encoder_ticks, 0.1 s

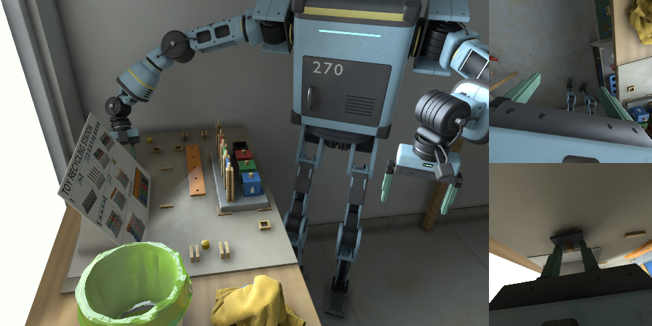R joints 66 74 -115 42 5 54 -120, 340 -683 37, 45 36 -82, -62 79 0, 34. L joints 92 37 -74 86 80 -98 47, 535 227 269, 0 0 -100, 0 -100 0, 110. Torso joints 489. Base. Camera 1264 110 771, -79 -30 -54, -35 94 1
2803,2887,737,2523,2101,2665,687,34,3097,2472,1206,3032,2956,935,2585,110,489,0,0,2048

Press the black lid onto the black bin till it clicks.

2802,2887,737,2523,2101,2664,687,34,3097,2472,1206,3031,2956,935,2585,110,489,0,0,2048
